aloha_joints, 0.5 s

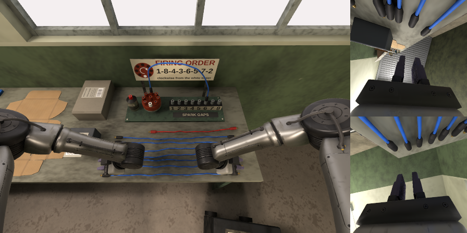R joints 89 23 -132 113 76 -107 12, 387 -251 97, -1 -82 -57, 99 -6 8, 19. L joints 87 31 -129 115 70 -110 11, 385 286 98, -2 82 -57, -99 -9 -10, 19. Torso joints 394. Base. Head 0 58. Camera 229 0 709, 53 0 -85, 0 -100 0
[1.514, 0.535, -2.258, 2.010, 1.230, -1.922, 0.186, 0.21, 1.550, 0.407, -2.303, 1.978, 1.323, -1.867, 0.216, 0.20, 0.394, 0.000, 0.000, 0.000, -0.001, 1.011]

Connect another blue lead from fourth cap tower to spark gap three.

[1.433, 0.495, -2.344, 1.996, 1.184, -1.947, 0.161, 0.21, 1.462, 0.348, -2.374, 1.946, 1.296, -1.904, 0.201, 0.20, 0.395, 0.000, 0.000, 0.000, -0.001, 1.011]
